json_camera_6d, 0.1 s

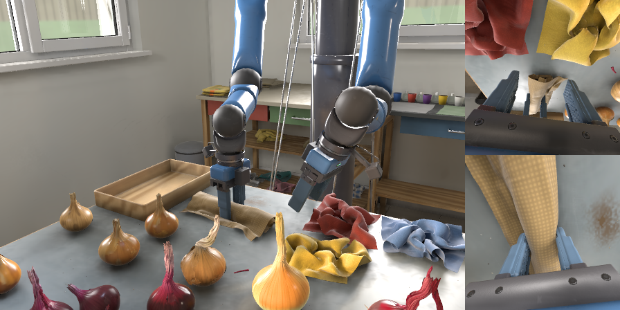R -1 134 992, 3 95 31, 65 -26 72, 41. L 155 91 854, -33 80 50, -63 20 -75, 70. Base. Camera 452, -3 -95 -31
{"right": {"position": [-0.001, 0.134, 0.992], "rotation": [-0.763, -0.176, 0.623, 0.646, -0.257, 0.719], "gripper": 0.041}, "left": {"position": [0.155, 0.091, 0.854], "rotation": [0.702, 0.558, -0.442, -0.633, 0.205, -0.747], "gripper": 0.070}, "base": [0.000, 0.000, 0.000]}

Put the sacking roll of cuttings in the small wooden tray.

{"right": {"position": [-0.001, 0.134, 0.992], "rotation": [-0.763, -0.176, 0.623, 0.646, -0.257, 0.719], "gripper": 0.038}, "left": {"position": [0.155, 0.091, 0.854], "rotation": [0.702, 0.558, -0.442, -0.633, 0.205, -0.747], "gripper": 0.070}, "base": [0.000, 0.000, 0.000]}
